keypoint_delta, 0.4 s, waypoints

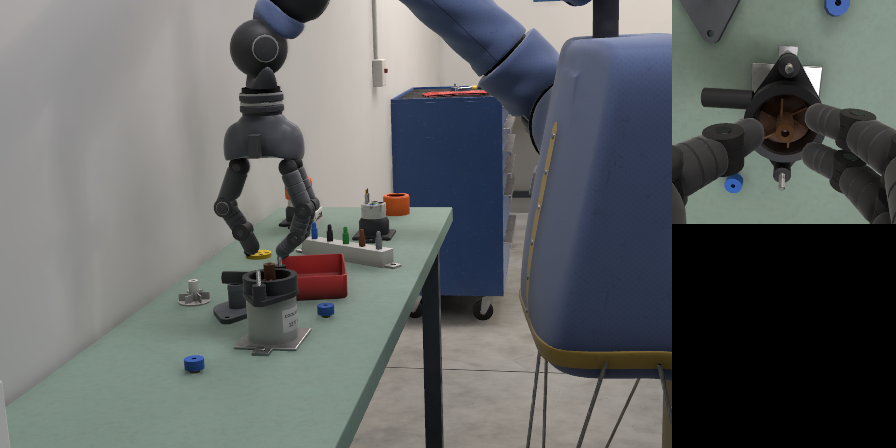R -106 293 1311, -1 100 0, 98 1 -21, 28, tips 0 -26 177, 15 24 178, -15 25 178. Base. Camera 435, -1 20 98, 100 4 0

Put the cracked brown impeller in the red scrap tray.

R499524500505501498496500500t500501500i500500500m500500500 B500500500
